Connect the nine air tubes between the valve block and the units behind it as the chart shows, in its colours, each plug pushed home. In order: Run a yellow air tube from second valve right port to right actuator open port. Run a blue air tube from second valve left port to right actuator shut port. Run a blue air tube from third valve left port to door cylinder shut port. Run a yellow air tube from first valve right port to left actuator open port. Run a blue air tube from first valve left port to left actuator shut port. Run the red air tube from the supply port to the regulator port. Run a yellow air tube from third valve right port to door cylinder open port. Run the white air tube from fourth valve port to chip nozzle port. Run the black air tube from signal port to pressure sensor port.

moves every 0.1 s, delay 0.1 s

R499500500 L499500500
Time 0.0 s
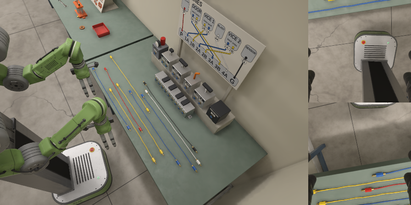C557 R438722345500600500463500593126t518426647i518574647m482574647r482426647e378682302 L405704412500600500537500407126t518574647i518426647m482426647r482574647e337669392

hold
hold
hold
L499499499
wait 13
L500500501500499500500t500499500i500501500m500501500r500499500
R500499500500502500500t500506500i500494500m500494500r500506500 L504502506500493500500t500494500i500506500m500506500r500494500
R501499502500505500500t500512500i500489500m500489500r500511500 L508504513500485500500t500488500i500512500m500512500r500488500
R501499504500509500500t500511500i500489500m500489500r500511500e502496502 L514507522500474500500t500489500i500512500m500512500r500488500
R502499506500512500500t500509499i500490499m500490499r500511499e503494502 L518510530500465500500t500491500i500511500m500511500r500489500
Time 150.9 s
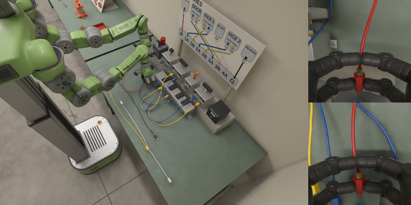C557 R491756453516595473451531581000t518492630i518502630m482511629r482487629e430695411 L489734497517595473450531581000t519507631i518495631m482488630r482512630e407682484

R500498501501500498500 L500499501
R502497502501500497500 L502498502500501501500
R503497503501500498500 L503497503
R505498503 L504497503
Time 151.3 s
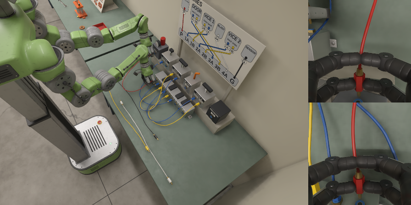C557 R492756454518595474452532582000t518492630i518502630m482511630r482487629e430696412 L490734498516595473451531581000t519507631i518495631m482488630r482512630e409680485

R506499504 L505499503
R507500504 L506499504
R508499505 L507498505
R507499504m500473479 L507498504
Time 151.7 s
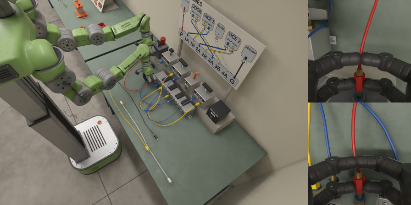C557 R495756456518595474452531582000t518492630i518502630m482511630r482487629e433694414 L493733500515595473451531581000t519507631i518495631m482488630r482512630e412677486

R508499505 L507499505
R508499505 L507499505
R508499505i500473476 L507499505
R508499504 L507499505
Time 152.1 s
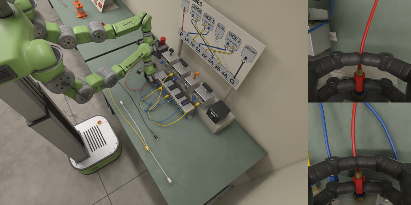C557 R497756457518595474452531582000t518492630i518502630m482511630r482487629e435693416 L494733501515595473451531581000t519507631i518495631m482489630r482512630e415674487

hold
R505499503
hold
hold
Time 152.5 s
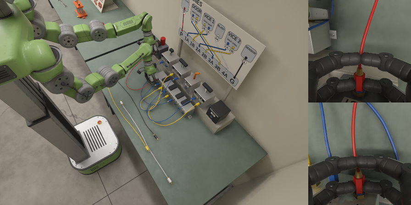C557 R497756457518595475452531582000t518492630i518502630m482511629r482487629e435693416 L495733501515595473451531581000t519507631i518495631m482489630r482512630e415673488

R506499503t501516488i500477480m500477482r500525483 L504499503t500483486i500526477m500525481r500474481
Rt501502495i500495493m500492493r500510493 L505499503t500494493i500512489m500514491r500486491
Rt500485501i500519500m500512500r500491500 Lt500507499i500494498m500499499r500501499
R505499503t500478501i500527501m500519501r500483501 L504500503t500511500i500487500m500493501r500507501
Rt500477502i500529501m500522502r500480502 L502500502t500511501i500485501m500492501r500507501
